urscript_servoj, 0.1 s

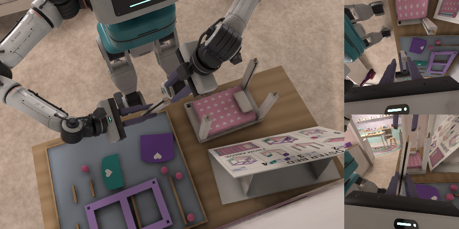R joints 79 63 -88 99 -31 56 -66, 448 -114 128, -4 91 -41, 96 -7 -26, 21. L joints 118 8 -102 59 -39 89 -38, 475 -46 259, -21 -36 -91, 98 -4 -21, 38. Torso joints 299. Base. Camera 823 -192 963, -37 15 -92, 41 91 -1
servoj([1.3726, 1.0990, -1.5340, 1.7226, -0.5325, 0.9854, -1.1532]) # right
rq_move(212) # right
servoj([2.0546, 0.1355, -1.7771, 1.0250, -0.6840, 1.5542, -0.6712]) # left
rq_move(178) # left
set_torso([0.299])
set_base([0.000, 0.000, 0.0000])

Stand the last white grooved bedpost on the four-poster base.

servoj([1.3317, 1.0891, -1.5067, 1.7362, -0.5027, 0.9560, -1.2325]) # right
rq_move(255) # right
servoj([2.0547, 0.1396, -1.7769, 1.0313, -0.6850, 1.5500, -0.6700]) # left
set_base([0.000, 0.000, -0.0003])
